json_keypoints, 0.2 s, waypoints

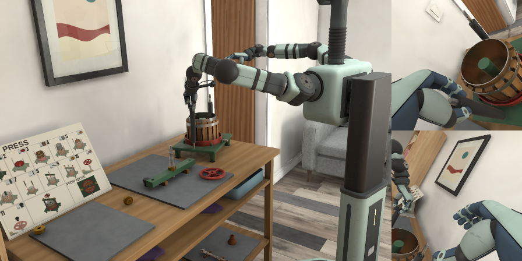R 617 45 394, -11 66 -74, 42 71 56, 60, tips 12 3 105, 17 75 105, 4 75 106, -10 76 102. L 530 377 250, -1 0 -100, -94 35 1, 15, tips 12 -25 104, 20 -51 105, 5 -54 105, -8 -36 46. Base. Camera -749 1317 643, 77 -57 -30, -61 -79 -5
{"right": {"points": [630.9, -33.9, 483.1, 600.6, 16.9, 371.4, 634.3, 73.4, 416.4], "thumb": [12.3, 2.9, 104.6], "index": [17.4, 75.1, 105.5], "middle": [3.6, 75.2, 105.5], "ring": [-10.5, 75.8, 102.1]}, "left": {"points": [530.8, 377.3, 370.5, 513.4, 383.2, 250.6, 546.0, 371.1, 250.4], "thumb": [11.8, -25.4, 103.9], "index": [19.7, -51.1, 105.1], "middle": [5.4, -54.4, 104.7], "ring": [-8.2, -36.4, 46.4]}, "base": [0.0, 0.0, 0.000]}

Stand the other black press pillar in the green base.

{"right": {"points": [630.2, -34.0, 483.5, 600.0, 16.9, 371.8, 633.6, 73.4, 416.8], "index": [17.4, 75.3, 105.4], "middle": [3.6, 75.4, 105.6], "ring": [-10.4, 75.9, 102.1]}, "left": {"points": [528.4, 377.9, 346.3, 517.8, 380.6, 226.3, 536.8, 373.5, 226.2], "thumb": [14.5, -42.2, 98.1], "index": [19.0, -43.2, 102.4], "middle": [5.4, -45.4, 101.2], "ring": [-8.2, -36.5, 46.3]}}
